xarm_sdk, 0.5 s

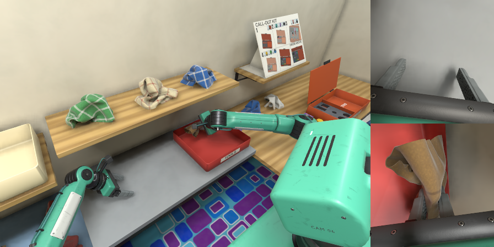R 716 -289 923, 71 -15 -69, 70 3 71, 18. L 645 183 867, 0 -66 -75, -100 -1 1, 90. Base. Camera 65 281 1605, 64 -46 -61, -59 -81 -1
right.set_servo_cartesian([715.6, -288.5, 923.3, 134.3, 7.2, 85.1])
right.set_gripper_position(143)
left.set_servo_cartesian([644.8, 182.7, 866.6, 179.2, -41.5, -88.6])
left.set_gripper_position(695)
base.move(0.0, 0.0, 0.0)

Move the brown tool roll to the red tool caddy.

right.set_servo_cartesian([719.4, -292.9, 912.9, 135.7, 6.3, 85.8])
right.set_gripper_position(93)
left.set_servo_cartesian([644.9, 182.9, 866.5, 179.2, -41.5, -88.6])
base.move(-0.1, -0.1, 0.0)
